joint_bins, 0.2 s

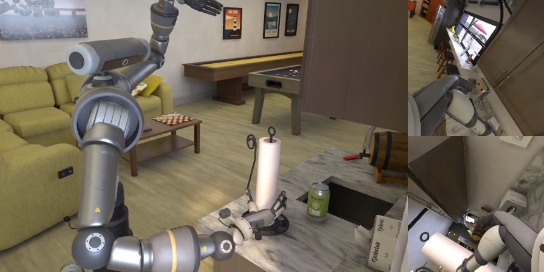R joints -20 49 8 103 16 31 138, 473 -360 195, 46 81 38, 87 -50 2, 81, tips 12 -10 103, 18 89 104, 3 89 106, -11 90 102, -24 88 86. L joints 111 48 -35 92 -89 89 -77, 465 184 713, 22 -93 -29, -94 -28 17, 81, tips 13 10 103, 18 -89 104, 3 -89 105, -11 -90 102, -24 -88 86. Torso joints 322. Camera 74 -1118 664, 26 91 -33, 96 -27 1

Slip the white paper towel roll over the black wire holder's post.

done
